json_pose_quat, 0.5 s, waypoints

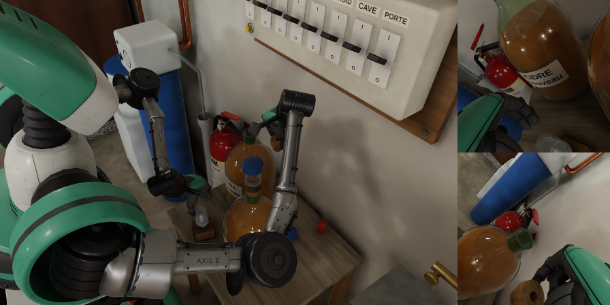R 597 -22 321, 22 -3 -98, 11 99 0, 21, tips 15 22 124, 14 71 125, 6 45 63, -10 43 56, -22 41 51. L 361 39 144, 0 -1 -100, -83 -56 0, 59, tips 15 -10 125, 24 -83 125, 6 -84 125, -10 -40 66, -21 -39 60. Base. Camera 125 -577 935, 36 65 -67, 85 -53 -5
{"right": {"position": [0.597, -0.022, 0.321], "rotation": [0.111, 0.055, 0.992, -0.008], "gripper": 0.021, "thumb": [0.015, 0.022, 0.124], "index": [0.014, 0.071, 0.125], "middle": [0.006, 0.045, 0.063], "ring": [-0.010, 0.043, 0.056], "little": [-0.022, 0.041, 0.051]}, "left": {"position": [0.361, 0.039, 0.144], "rotation": [0.004, 0.884, -0.467, 0.002], "gripper": 0.059, "thumb": [0.015, -0.010, 0.125], "index": [0.024, -0.083, 0.125], "middle": [0.006, -0.084, 0.125], "ring": [-0.010, -0.040, 0.066], "little": [-0.021, -0.039, 0.060]}, "base": [0.000, 0.000, 0.000]}

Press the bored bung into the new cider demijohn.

{"right": {"position": [0.570, 0.071, 0.354], "rotation": [0.114, 0.084, 0.990, -0.009], "gripper": 0.006, "thumb": [0.019, 0.061, 0.109], "index": [0.021, 0.034, 0.109], "middle": [0.006, 0.044, 0.063], "little": [-0.021, 0.041, 0.052]}, "left": {"middle": [0.007, -0.084, 0.125]}}
